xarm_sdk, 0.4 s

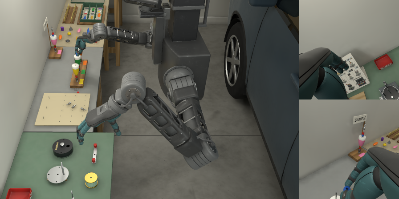R 484 -462 223, 41 18 -89, 40 -92 0, 2, tips 16 34 125, 16 59 126, 7 44 69, -10 41 62. L 382 529 552, 0 0 -100, -100 0 0, 96, tips 15 12 123, 21 -106 124, 4 -106 125, -13 -107 122. Base. Camera 375 1339 1389, -14 -75 -65, -99 15 4
right.set_servo_cartesian([483.6, -461.6, 222.6, -179.8, -26.8, 23.2])
right.set_gripper_position(16)
right.move_thumb(15.9, 34.5, 124.8)
right.move_index(16.0, 58.8, 125.7)
right.move_middle(6.6, 43.8, 69.3)
right.move_ring(-9.9, 41.0, 61.8)
left.set_servo_cartesian([382.2, 529.0, 551.6, -180.0, 0.0, -90.0])
left.set_gripper_position(850)
left.move_thumb(15.0, 12.0, 123.1)
left.move_index(21.1, -105.6, 124.2)
left.move_middle(4.0, -106.2, 125.3)
left.move_ring(-12.6, -106.9, 121.5)
base.move(0.0, 0.0, 0.0)

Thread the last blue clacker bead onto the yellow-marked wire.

right.set_servo_cartesian([489.0, -458.6, 222.2, -179.9, -26.8, 23.2])
right.set_gripper_position(0)
right.move_thumb(16.3, 39.5, 123.6)
right.move_index(16.7, 53.9, 124.4)
right.move_middle(6.5, 43.7, 69.5)
right.move_ring(-9.9, 41.0, 61.7)
left.set_servo_cartesian([381.9, 528.9, 551.4, -180.0, 0.0, -90.1])
